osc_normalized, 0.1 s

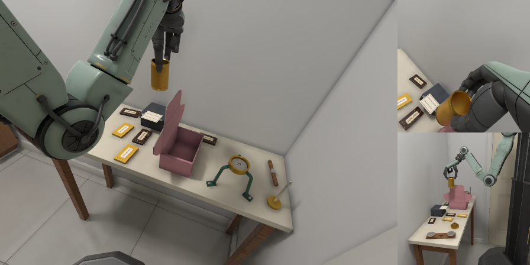R 479 -266 351, 3 -1 -100, 98 -22 3, 50, tips 20 21 149, 31 92 150, 8 89 150, -14 51 67. Base. Camera -107 -226 555, 74 -27 -62, -20 -96 18

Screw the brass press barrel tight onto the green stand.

[-0.104, -0.146, 0.025, 0.000, 0.000, 0.000, 0.39, 0.000, 0.000, 0.000, 0.000, 0.000, 0.000, 0.000, 0.000, 0.000, 0.000, 0.000, 0.000, 0.000, 0.000, 0.000]
